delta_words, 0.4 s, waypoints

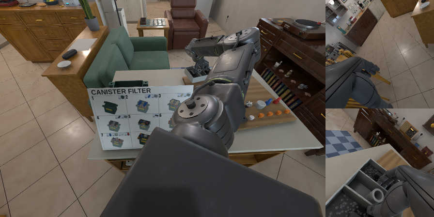R 244 469 693, -3 99 10, 95 0 32, 40, tips 12 14 105, 19 66 105, 5 66 105, -8 34 49, -18 33 45. L -522 160 -84, 0 100 0, 89 0 -45, 81, tips 13 10 103, 18 -89 104, 3 -90 105, -11 -90 102, -24 -88 86. Base. Head -63 52. Camera 1404, 0 79 62, 100 0 0

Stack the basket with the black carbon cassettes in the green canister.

R left 42 up 28 near 19 tipnear 1 ccw 20 close 15t504539485i498478495m499479493r500501498l500501499 L right 0 B500500500 E501500
